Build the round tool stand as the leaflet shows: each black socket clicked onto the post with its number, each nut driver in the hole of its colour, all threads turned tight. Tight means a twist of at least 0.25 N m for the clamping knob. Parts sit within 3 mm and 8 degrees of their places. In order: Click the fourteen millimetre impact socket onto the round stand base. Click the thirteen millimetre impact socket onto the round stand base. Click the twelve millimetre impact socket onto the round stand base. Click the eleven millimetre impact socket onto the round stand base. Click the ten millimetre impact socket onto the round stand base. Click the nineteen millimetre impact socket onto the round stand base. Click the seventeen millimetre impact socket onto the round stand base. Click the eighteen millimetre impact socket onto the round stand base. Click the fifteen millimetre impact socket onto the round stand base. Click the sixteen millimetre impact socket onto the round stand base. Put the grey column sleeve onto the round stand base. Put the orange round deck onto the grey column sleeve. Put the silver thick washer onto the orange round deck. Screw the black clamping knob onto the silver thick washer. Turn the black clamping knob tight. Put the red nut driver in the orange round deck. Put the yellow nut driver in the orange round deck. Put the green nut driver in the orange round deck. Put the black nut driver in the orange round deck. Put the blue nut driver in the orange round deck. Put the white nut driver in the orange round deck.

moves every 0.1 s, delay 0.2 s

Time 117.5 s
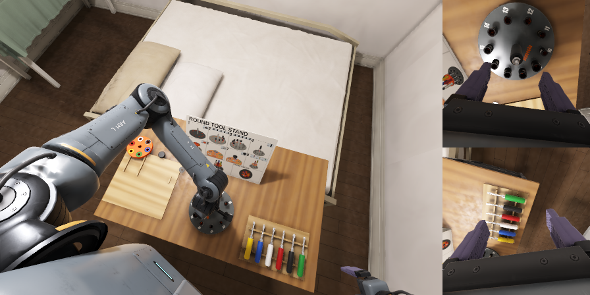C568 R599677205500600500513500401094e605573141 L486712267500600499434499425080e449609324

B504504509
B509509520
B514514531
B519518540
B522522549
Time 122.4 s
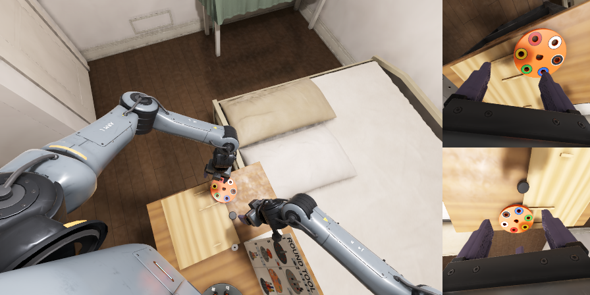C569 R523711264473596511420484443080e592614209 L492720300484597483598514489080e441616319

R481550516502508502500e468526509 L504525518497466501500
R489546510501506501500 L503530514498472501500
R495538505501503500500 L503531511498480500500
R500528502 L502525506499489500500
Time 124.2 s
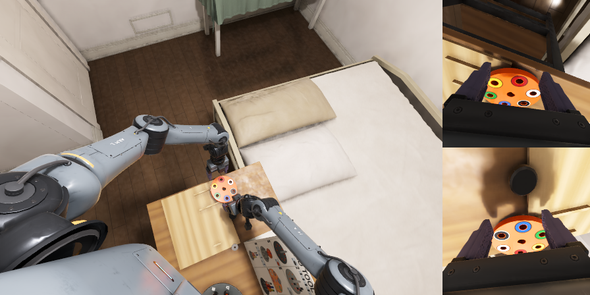C569 R512747273473595516413483454080e566633215 L494746307497595470587517546080e449628308

R497508503 L500508496
R498504502 L501504497
R499501502
hold
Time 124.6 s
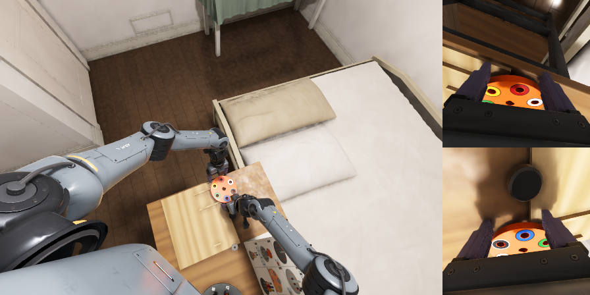C569 R511751274473595516412483455080e562634216 L494751305497595470587517546080e451630305

hold
R499500502
hold
R498500503 L500499499
R497500506 L502499496
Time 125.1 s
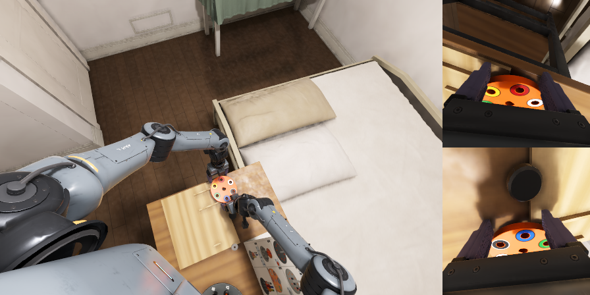C569 R511751274473595516412483455080e561634217 L494751305497596471587517546080e451630305

R496500508 L503500495
R495500510 L503500493
R494500512 L504500491
R493500513 L504500490
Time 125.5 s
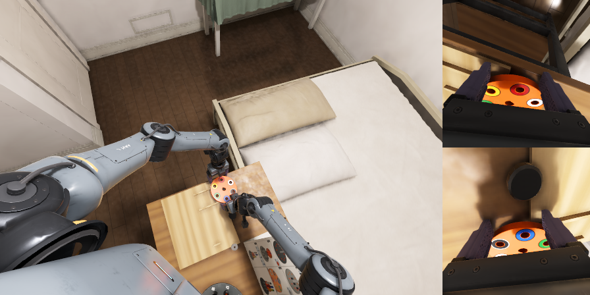C569 R510751274474595515413483455080e560634218 L495751305496596472587517546081e451630305

hold
hold
R493493513 L504494490
R494487513504500501500 L504487490498500498500
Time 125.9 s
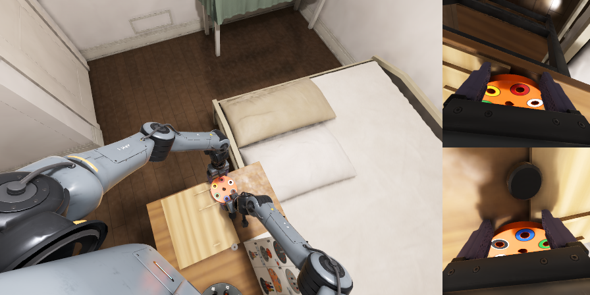C569 R510751274474596514413483455080e560634218 L495751305496596473587517546081e451630305

R495480513505501498500 L506482490499501495500
R495476511507501495500 L506480489500501491500
R494472511508501493500 L505477488500501489500
R494466511508501492500 L505471489501501489500
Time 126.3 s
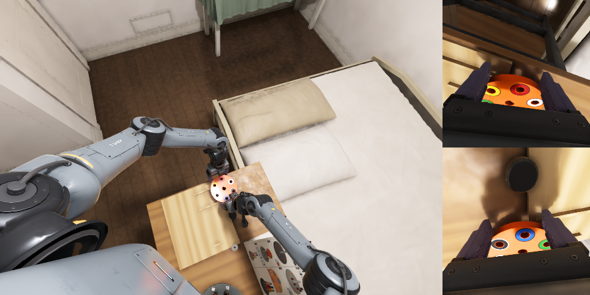C569 R510745274480597516412489454081e564633217 L495744305501597476588511547081e440627310

R496457512506500495500e517488503 L506462489500501492500
R496451511e520485504 L506456489497501495500
R496450512e518486503 L507455490
R495454511e515488502 L506458489
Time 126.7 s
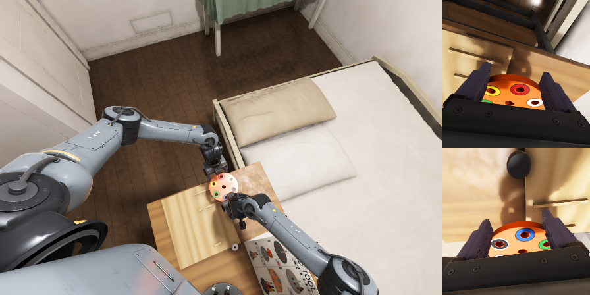C569 R510729275489597521412500453081e572628217 L494728305510598480588501547081e425621316

R495460510e511489502 L506464488
R495467510e508491503 L506471488
R495474510 L506479488
R494481511 L505486489
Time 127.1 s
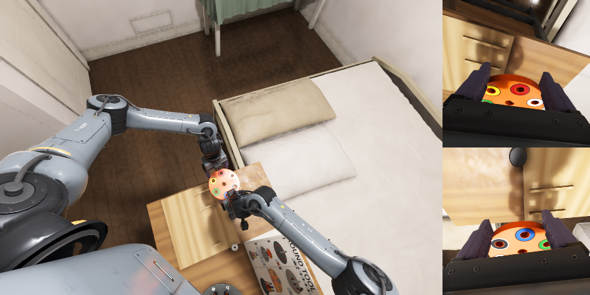C569 R511714275489597520412500453081e577624218 L495712305510597480588501547081e420615320

R495487510 L505493489
L506497488
R495495510
hold
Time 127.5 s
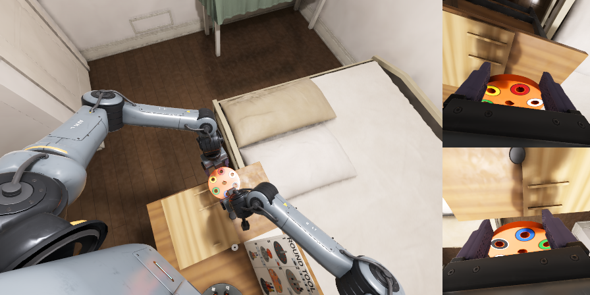C569 R510710275489597520412500453081e578623218 L494708305510597480588501547081e419613321

B499499501
B492496509
B479490524
B465483539
